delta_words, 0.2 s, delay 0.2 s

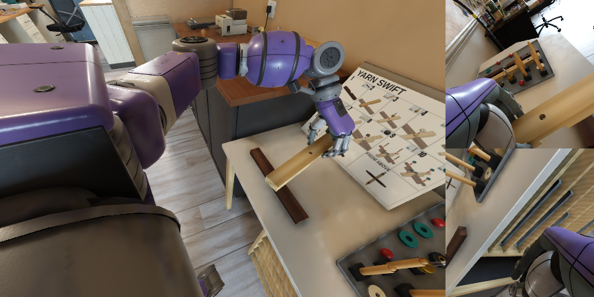R 78 492 -93, -30 14 94, 74 66 13, 4, tips 15 37 124, 21 56 126, 4 57 126, -12 57 122. L 276 336 303, 0 100 1, -57 -1 82, 34, tips 15 -24 124, 23 -72 125, 6 -73 125, -10 -43 56. Base. Head 59 48. Camera 507, 0 75 66, 100 0 0

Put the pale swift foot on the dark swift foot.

R up 1i500500500m500500500r500501500 L left 46 down 87 away 1 cw 11 tipleft 1 close 15t503466487i498517496m499518494r500500500 B500500500
